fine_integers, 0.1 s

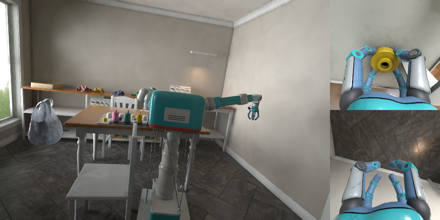R 306 -802 193, -1 1 -100, 95 -32 -1, 31, tips 0 -22 123, 22 0 123, 0 22 123, -22 0 123. L 564 33 24, 1 0 -100, 41 91 1, 52, tips 0 32 122, 33 0 122, 0 -34 123, -33 0 122. Base. Camera -1401 133 509, 98 -3 -19, -1 -99 12
30603,-80235,19281,-25430,-18231,51,3109,0,-2227,12290,2175,0,12291,0,2222,12315,-2221,0,12294,56362,3310,2389,6505,30654,57,5215,0,3202,12233,3279,0,12248,0,-3353,12273,-3286,0,12244,0,0,0

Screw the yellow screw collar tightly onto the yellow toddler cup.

30599,-80235,19284,-25436,-18234,39,3111,0,-2228,12289,2180,0,12287,0,2151,12310,-2154,0,12281,56348,3339,4335,6506,30653,57,3753,0,-8,10532,-1065,0,9518,0,1054,9571,1019,0,9541,7,1,0
